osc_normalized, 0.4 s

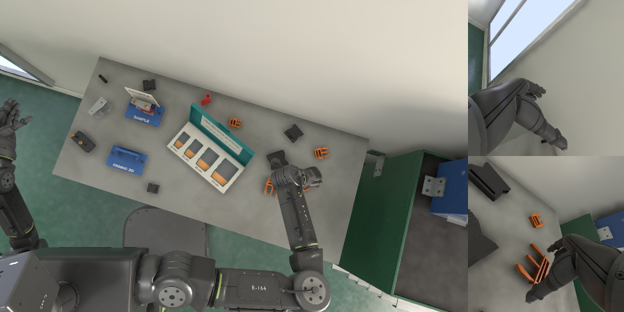R 316 -594 876, -25 -12 -96, 44 -90 0, 55, tips 12 -7 104, 12 86 105, 5 36 59, -9 34 51, -18 33 47. L 495 262 1063, 79 -62 -2, -59 -76 28, 81, tips 13 10 103, 18 -89 104, 3 -89 105, -11 -90 102, -24 -88 86. Base. Camera 239 -324 1911, 15 -2 -99, 1 -100 2

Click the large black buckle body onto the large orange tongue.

[0.165, 0.190, 0.087, 0.183, -0.394, -0.075, -0.38, 0.000, 0.000, 0.000, 0.000, 0.000, 0.000, 0.000, 0.000, 0.008, -0.001, 0.000, 0.016, -0.002, -0.001, 0.018, 0.000, 0.000, 0.000, 0.000, 0.000, 0.000, -1.00, 0.000, 0.000, 0.000, 0.000, 0.000, 0.000, 0.000, 0.000, 0.000, 0.000, 0.000, 0.000, 0.000, 0.000, 0.000, 0.000, 0.000, 0.000]
